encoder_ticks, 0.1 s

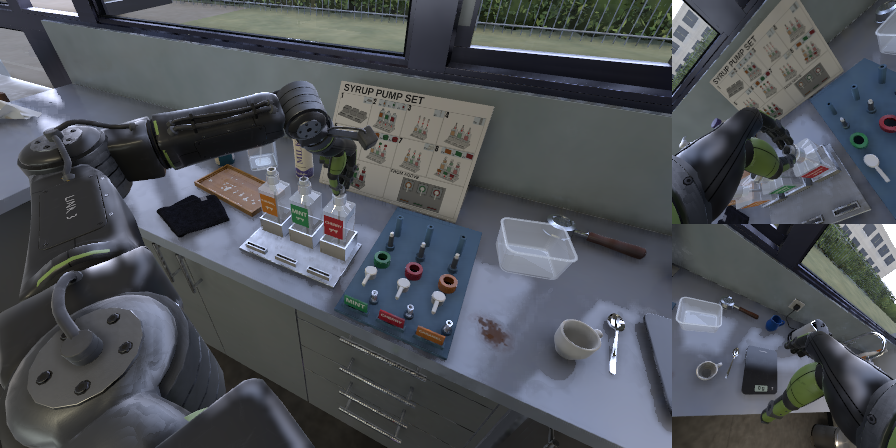R joints 98 23 -61 80 -120 100 -133, 585 -108 372, 0 0 -100, 100 0 0, 96, tips 15 -12 123, 21 106 124, 4 106 125, -13 107 122, -28 104 102. L joints 94 87 -89 107 65 -67 45, 464 482 193, 1 3 -100, -94 -35 -2, 12, tips 16 -32 124, 24 -59 125, 7 -60 126, -10 -43 56, -22 -42 51. Torso joints 452. Base. Head 48 41. Camera 80 65 580, 50 56 -66, 74 -67 0
3158,2308,1356,2957,684,3186,538,96,15,-12,123,21,106,124,4,106,125,-13,107,122,-28,104,102,3114,3039,1039,3270,2784,1284,2558,12,16,-32,124,24,-59,125,7,-60,126,-10,-43,56,-22,-42,51,452,0,0,2048,2595,2512

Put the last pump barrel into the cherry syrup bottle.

3158,2308,1356,2957,684,3186,538,96,15,-12,123,21,106,124,4,106,125,-13,107,122,-28,104,102,3106,3040,1035,3272,2778,1295,2564,0,17,-48,119,23,-51,122,6,-50,121,-10,-43,56,-21,-41,52,452,0,0,2048,2595,2512
